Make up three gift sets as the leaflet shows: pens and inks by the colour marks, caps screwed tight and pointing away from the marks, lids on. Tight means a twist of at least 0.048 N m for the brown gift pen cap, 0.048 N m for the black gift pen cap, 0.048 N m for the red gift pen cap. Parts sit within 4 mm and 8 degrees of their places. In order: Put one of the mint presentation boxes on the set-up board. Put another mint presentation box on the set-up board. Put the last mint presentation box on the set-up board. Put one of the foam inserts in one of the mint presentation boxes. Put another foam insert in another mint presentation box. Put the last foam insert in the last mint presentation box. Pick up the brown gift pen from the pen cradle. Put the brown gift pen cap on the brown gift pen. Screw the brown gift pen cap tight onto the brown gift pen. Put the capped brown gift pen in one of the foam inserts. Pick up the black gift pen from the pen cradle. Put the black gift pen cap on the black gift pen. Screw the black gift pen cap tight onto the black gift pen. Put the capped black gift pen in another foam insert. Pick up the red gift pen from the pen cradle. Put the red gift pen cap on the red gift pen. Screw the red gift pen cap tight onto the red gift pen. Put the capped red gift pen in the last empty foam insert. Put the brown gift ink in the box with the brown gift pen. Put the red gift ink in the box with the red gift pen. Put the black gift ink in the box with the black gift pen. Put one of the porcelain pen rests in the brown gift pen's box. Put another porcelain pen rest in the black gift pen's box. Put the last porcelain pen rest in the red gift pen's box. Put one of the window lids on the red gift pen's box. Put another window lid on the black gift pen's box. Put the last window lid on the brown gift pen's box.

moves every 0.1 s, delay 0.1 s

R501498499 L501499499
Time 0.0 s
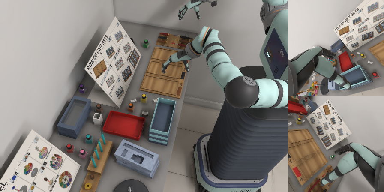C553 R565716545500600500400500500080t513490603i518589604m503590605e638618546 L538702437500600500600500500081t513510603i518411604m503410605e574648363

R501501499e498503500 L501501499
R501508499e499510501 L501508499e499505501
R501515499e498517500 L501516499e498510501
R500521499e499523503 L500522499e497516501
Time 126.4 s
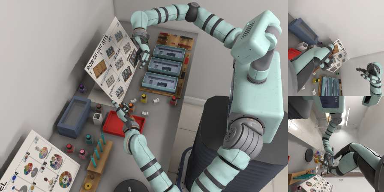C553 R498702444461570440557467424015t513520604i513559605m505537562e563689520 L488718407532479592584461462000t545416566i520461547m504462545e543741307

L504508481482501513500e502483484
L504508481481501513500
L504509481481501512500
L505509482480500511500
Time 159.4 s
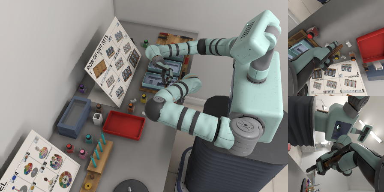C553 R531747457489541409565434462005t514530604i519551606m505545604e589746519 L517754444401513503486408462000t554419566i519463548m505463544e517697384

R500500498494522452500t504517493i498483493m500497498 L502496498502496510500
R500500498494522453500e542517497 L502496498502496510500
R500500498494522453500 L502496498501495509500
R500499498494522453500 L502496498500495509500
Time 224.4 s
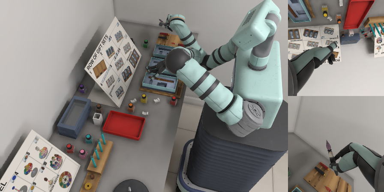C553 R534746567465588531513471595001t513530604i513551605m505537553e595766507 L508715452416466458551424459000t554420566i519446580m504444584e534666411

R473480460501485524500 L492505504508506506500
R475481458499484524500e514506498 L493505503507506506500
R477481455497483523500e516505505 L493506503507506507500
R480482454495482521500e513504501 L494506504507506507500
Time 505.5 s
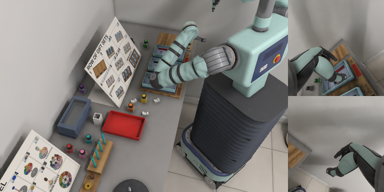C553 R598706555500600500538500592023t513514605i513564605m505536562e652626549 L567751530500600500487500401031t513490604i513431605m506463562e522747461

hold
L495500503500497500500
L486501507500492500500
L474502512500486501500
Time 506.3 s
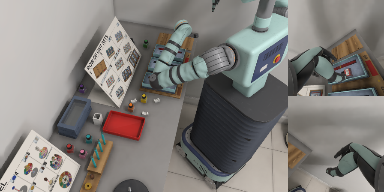C553 R598706555500600500538500592023t513514605i513564605m505536562e652626549 L551754538501600499516499401031t513490604i513431605m506463562e522747460

L457506522501476501500
L457506523501476501500
L457507523500476501500
L457507522500476501500
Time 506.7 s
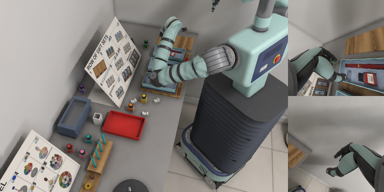C553 R598706555500600500538500592023t513514605i513564605m505536562e652626549 L529758550501600499553499415031t513490604i513431605m506463562e523746467

L457506522501476502500
L457506522501476502500
L457506522501476501500
L458506522501477501500
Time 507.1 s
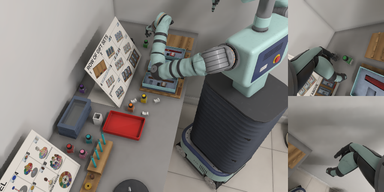C553 R598706555500600500538500592023t513514605i513564605m505536562e652626549 L512761558501600499577499436031t513490604i513431605m506463562e524743474

L458506522501477502500
L459505522501477502500
L462505520501479502500
L472503515501484502500
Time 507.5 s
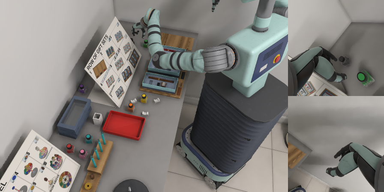C553 R598706555500600500538500592023t513514605i513564605m505536562e652626549 L491765570501600499595499470031t513491604i513431605m506463562e527732492

L483500509501490502500
L492498504501495501500
hold
hold
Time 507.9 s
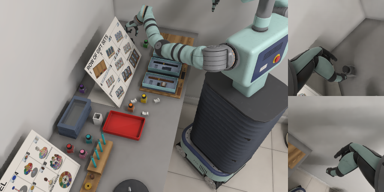C553 R598706555500600500538500592023t513514605i513564605m505536562e652626549 L484766574501600500599499483031t513491604i513431605m506463562e529727498

hold
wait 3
L502498499
hold
hold
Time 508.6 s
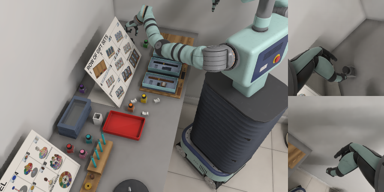C553 R598706555500600500538500592023t513514605i513564605m505536562e652626549 L484766574500600500599500483031t513491604i513431605m506463562e529727497

hold
L501501499500501500500
L501505498500502500500
L501511498500503501500
L502515498500504501500
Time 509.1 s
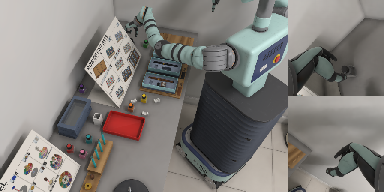C553 R598706555500600500538500592023t513514605i513564605m505536562e652626549 L483768573500600500598500481031t513491604i513431605m506463562e529728497

L502515498
L501513499
L501508499
L501503499
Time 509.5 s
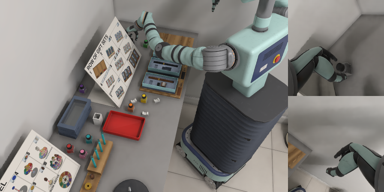C553 R598706555500600500538500592023t513514605i513564605m505536562e652626549 L484775573499600500598501478031t513491604i513431605m506463562e530730496

hold
hold
Lt500496500i500503500
Lt500491500i500509500
Lt500487500i500512500
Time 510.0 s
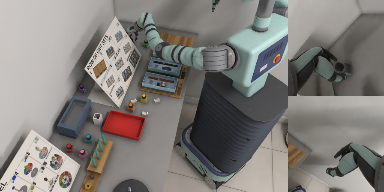C553 R598706555500600500538500592023t513514605i513564605m505536562e652626549 L483776573499600500598501478029t513489604i513433605m506463562e530730496

Lt500489500i500512500
Lt500490500i501511500
Lt500492500i500505500
Lt500499499i500503499
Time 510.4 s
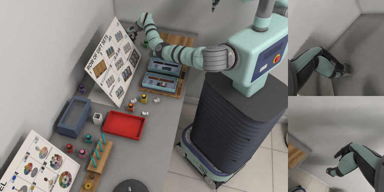C553 R598706555500600500538500592023t513514605i513564605m505536562e652626549 L483776573499600500598501478011t513478605i513444606m506463562e530730496

Lt501492497i502511496m500500499
Lt502485494i503518493m500500497
Lt502481494i503518493
Lt502480494i503518494m500500497
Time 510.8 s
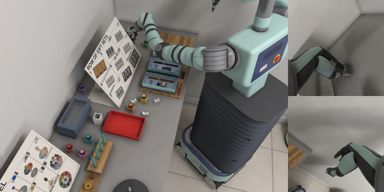C553 R598706555500600500538500592023t513514605i513564605m505536562e652626549 L483776573499600500598501478010t513477604i513446605m506463560e530730496

Lm500500497
Lt502481494
Li502519493m500500497
hold
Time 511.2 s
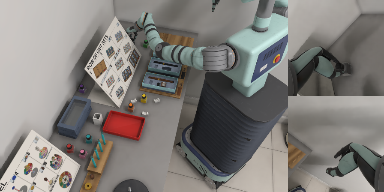C553 R598706555500600500538500592023t513514605i513564605m505536562e652626549 L483776573499600500598501478010t513477604i515446605m506463557e530730496

hold
L501495499m500500498
L502492499
L502487498500501500500
L503482495500502499500
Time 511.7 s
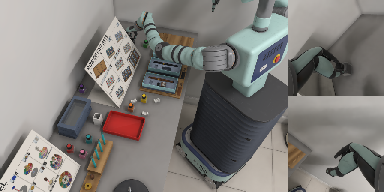C553 R598706555500600500538500592023t513514605i513564605m505536562e652626549 L484774573499600500598501478010t513477604i515446605m506463554e529730496

L509478489500504499500e490503486
L516477482500506500500
L522477473500510500500
L527477465499513499500
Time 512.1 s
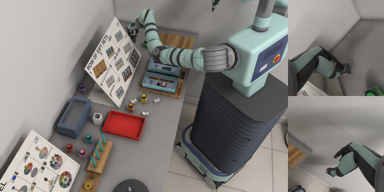C553 R598706555500600500538500592023t513514605i513564605m505536562e652626549 L487766569500600500596500472010t513477604i515446605m506463554e526733489

L530479460499516499500
L531482459499518499500t503481494m500499499e491515459
L530485458499519499500
L530487458499521499500
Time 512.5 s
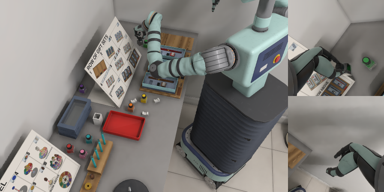C553 R598706555500600500538500592023t513514605i513564605m505536562e652626549 L499758552500600501587501451010t513477604i515446605m506463553e522742471

L529489458499521499500
L528491458498521499500
L526493460498520499500
L524494464499518499500
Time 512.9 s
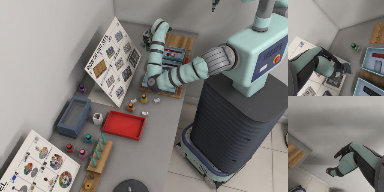C553 R598706555500600500538500592023t513514605i513564605m505536562e652626549 L511753534499600501567501426010t513477604i515446605m506462553e519745451

L518495474499514499500t504481494
L511496484499509499500
L506498492
hold
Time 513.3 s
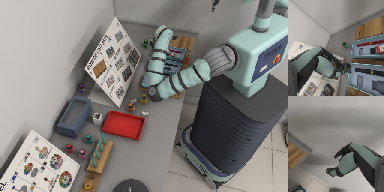C553 R598706555500600500538500592023t513514605i513564605m505536562e652626549 L518751522500600500550500413010t515477604i515446605m506462553e519744438

hold
hold
L501498500500501500500
L502498502 B500500501
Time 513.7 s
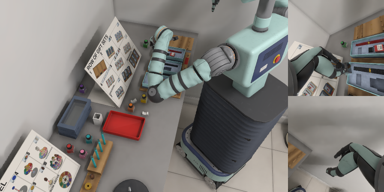C553 R598706555500600500538500592023t513514605i513564605m505536562e652626549 L519751521500600500550500413010t516477604i515446605m506462553e519744438

L504498504 B499501503
L505498507500501500500 B499502506
L506498510500502500500 B499503509
L507498513500502500500e502505516 B498504511
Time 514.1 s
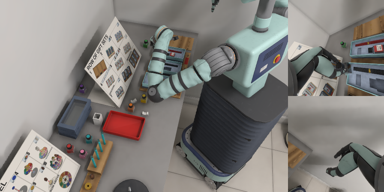C553 R597706554500600500537500593023t513514605i513564605m505536562e651626549 L519751522500600500550499413010t516477604i515446605m506462553e519744438

L508498515501503500500e502505518 B498505513
L509498517501503500500e501503519 B498505515
L511498520500504500500 B497506517
L512498522500504500500t500482494 B496507518
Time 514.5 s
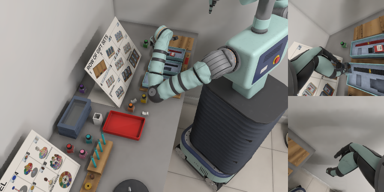C553 R593706550500600500534500594023t513514605i513564605m505536562e647626547 L519752522501600500549500413010t516477604i515446605m506462553e519745439

L513498522500504500500 B496507520
L513498523501504500500 B497507521
L513498525501504500500 B497508522
L514498527500505500500e505502528 B496508523
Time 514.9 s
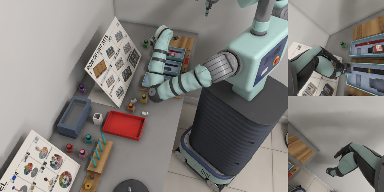C553 R587706544500600500528500596023t513514605i513564605m505536562e641626544 L519751522501600500549499413010t515477604i515446605m506462553e520745439

L514498527500505501500 B496508523
L515498526501505501500 B496508523
L515498526501505500500 B496508523
L514498525501504500500 B496508522
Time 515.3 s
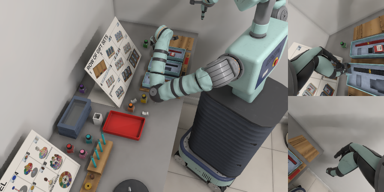C553 R579706536500600500520500598023t513514605i513564605m505536562e632626540 L519752522500600500549500413010t515477604i515446605m506462553e522745439

L512498524501504500500 B496508521
L512498523500504500500 B497507521
L512498522500504500500 B497506519
L511498521500504500500 B497506517
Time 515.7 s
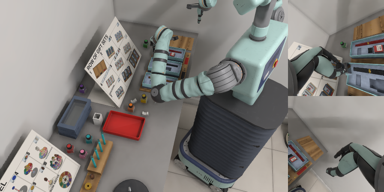C553 R574706530500600500514500599023t513514605i513564605m505536562e628626537 L519752522500600500549499413010t515477604i515446605m506462553e524744438

L510497518501503500500 B497506516
L509498515501503500500 B498505514
L508498513 B498504512
L506498511500502500500 B498503510
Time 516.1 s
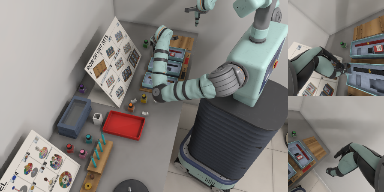C553 R570706524500600500509500600023t513514605i513564605m505536562e623626534 L519751522501600500549499413010t515477604i515446605m506462553e525743437

L505498508 B499502507
L504498505 B499502504
hold
hold
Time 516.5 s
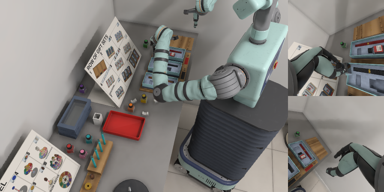C553 R568706522500600500507500600023t513514605i513564605m505536562e621626533 L519752522501600500549499413010t515477604i515446605m506462553e526742437

hold
hold
L504498494500503500500
L508498487500507500500
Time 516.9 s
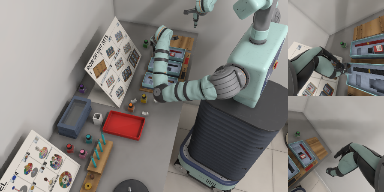C553 R568706521500600500507500600023t513514605i513564605m505536562e621626533 L519751522501600500549499413010t515477604i515446605m506462553e526742436

L514497477500512501500t502482494
L518498468500516501500
L520499463500519500500
L521499460500521499500
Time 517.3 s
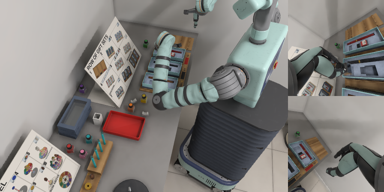C553 R568706521500600500507500600023t513514605i513564605m505536562e622626533 L525751511499600500531500405010t515477604i515446605m506462553e525744427

L520500460499522499500e503507463
L518502461499522499500e505507465
L517503461499521499500e506505464
L516505461499521500500
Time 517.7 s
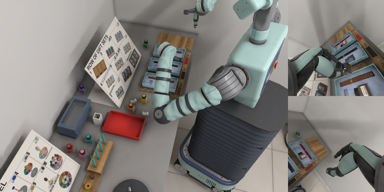C553 R568706521500600500507500600023t513514605i513564605m505536562e621626533 L534753491500600501495500400010t515477604i515446605m506462553e527748406

L515506462499522500500
L515507462499522499500
L513509462499522499500e514503467
L512511463499522499500
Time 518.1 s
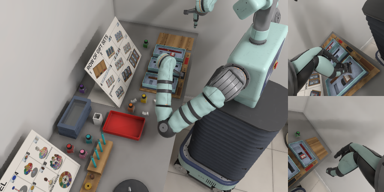C553 R568706521500600500507500600023t513514605i513564605m505536562e621626533 L539756476499600500467500406010t515477604i515446605m506462553e530748394

L510514465499520500500
L508517467499519500500
L507518471499518499500
L505517475499515499500e516503484
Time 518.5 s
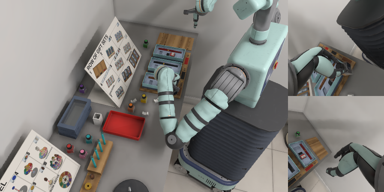C553 R568706521500600500507500600023t513514605i513564605m505536562e621626533 L543763461500600501440500420010t515477604i515446605m506462553e538750381

L503513482499511500500
L502507489500507500500
L502503495500504500500
hold
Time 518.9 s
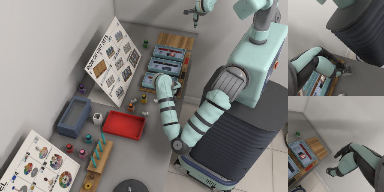C553 R568706521500600500507500600023t513514605i513564605m505536562e621626533 L543768454500600501429501430010t515477604i515446605m506462553e544751375

hold
L501498500
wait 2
L501499500500500501500
hold
L502500501501499502500
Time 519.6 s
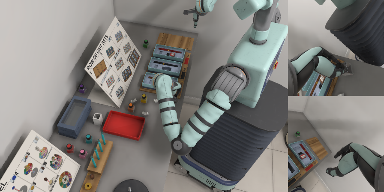C553 R568706521500600500507500600023t513514605i513564605m505536562e621626533 L543769453500600500428500430010t515477604i515446605m506462553e544751375

L502501501502499503500
L501502501502499502500
L501505501
L501508501501500501500
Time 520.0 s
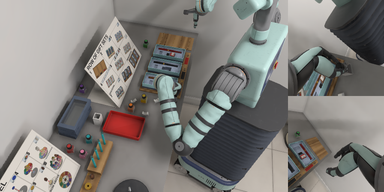C553 R568706521500600500507500600023t513514605i513564605m505536562e621626533 L543770454497600503429500429010t515477604i515446605m506462553e547753374

L502509500
L502509500
L501507500
L501504500
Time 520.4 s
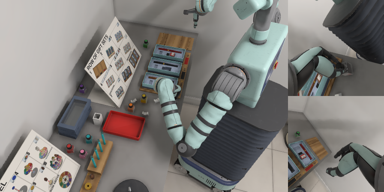C553 R568706521500600500507500600023t513514605i513564605m505536562e621626533 L544775454497600504429500429010t515477604i515446605m506462553e550755374

L501502500t501486496i501514495
Lt500495499i500505499
Lt500501500i500499500
Lt500501500i500499500
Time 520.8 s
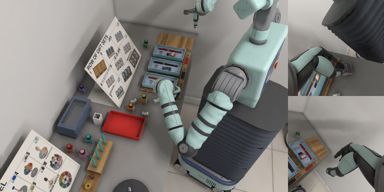C553 R568706521500600500507500600023t513514605i513564605m505536562e621626533 L543776454496600504429500429012t515478604i514445606m506462553e551756374

Lt500501500i500498500
Lt500502500i500498500
Lt500505500i500494500m500501501
Lt499507500i500493500m500501505
Lt499505500i499494500
Lt498503500m500500505
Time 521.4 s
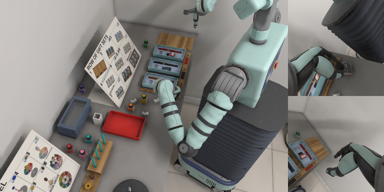C553 R568706521500600500507500600023t513514605i513564605m505536562e621626533 L543776454496600504429500429022t514485605i514437606m506463556e551756374

Li499499500m500500505
Lt499500500
Li499500500m500500503
hold
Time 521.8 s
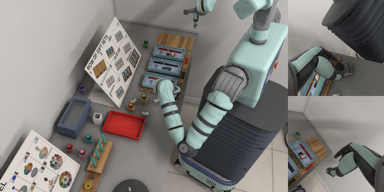C553 R568706521500600500507500600023t513514605i513564605m505536562e621626533 L543776454496600504429500429023t513485604i513436606m506463562e551756374

hold
L501497500
L501495500
L501489501e494498502
L501484501
